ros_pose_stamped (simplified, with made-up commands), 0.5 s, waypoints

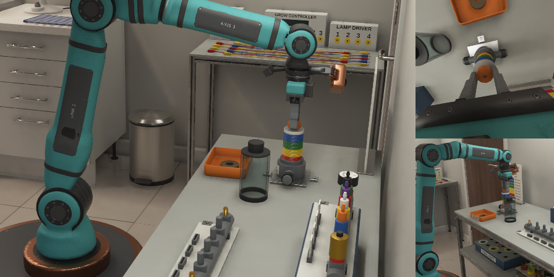R 687 202 167, 0 0 -100, -18 98 0, 34. Camera 1161 -1556 767, -36 87 -34, 92 39 2
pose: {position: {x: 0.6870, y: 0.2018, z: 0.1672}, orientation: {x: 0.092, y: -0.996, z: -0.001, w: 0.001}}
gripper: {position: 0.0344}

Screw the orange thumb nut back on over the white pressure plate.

pose: {position: {x: 0.6872, y: 0.2017, z: 0.1649}, orientation: {x: -0.492, y: -0.870, z: -0.001, w: 0.002}}
gripper: {position: 0.0246}
